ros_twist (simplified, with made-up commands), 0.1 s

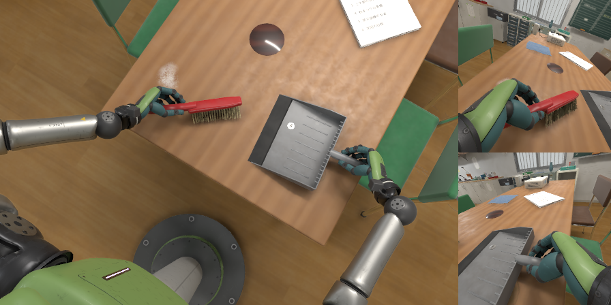R 640 -203 790, -10 67 -73, 99 16 1, 15, tips 15 30 124, 21 60 126, 4 61 125, -13 54 122, -28 54 109. L 484 278 806, 39 -69 -61, -85 -52 4, 15, tips 19 -31 124, 21 -63 125, 5 -59 124, -12 -47 116, -21 -34 96. Camera 290 -46 1798, 16 12 -98, 58 -82 -1

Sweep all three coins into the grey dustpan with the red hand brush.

right_twist: {linear: {x: 0.000, y: 0.000, z: 0.000}, angular: {x: 0.00, y: 0.00, z: 0.00}}
right_gripper: {position: 0.000}
right_thumb: {thumb_x: 0.000, thumb_y: 0.000, thumb_z: 0.000}
right_index: {index_x: -0.004, index_y: -0.019, index_z: -0.001}
right_middle: {middle_x: 0.000, middle_y: 0.000, middle_z: 0.000}
right_ring: {ring_x: 0.000, ring_y: 0.000, ring_z: 0.000}
right_little: {little_x: 0.000, little_y: 0.000, little_z: 0.000}
left_twist: {linear: {x: -0.045, y: 0.004, z: 0.050}, angular: {x: 0.14, y: -0.14, z: 0.37}}
left_gripper: {position: 0.001}
left_thumb: {thumb_x: 0.000, thumb_y: 0.000, thumb_z: 0.000}
left_index: {index_x: 0.000, index_y: 0.000, index_z: 0.000}
left_middle: {middle_x: 0.000, middle_y: 0.000, middle_z: 0.000}
left_ring: {ring_x: 0.000, ring_y: 0.000, ring_z: 0.000}
left_little: {little_x: 0.000, little_y: 0.000, little_z: 0.000}
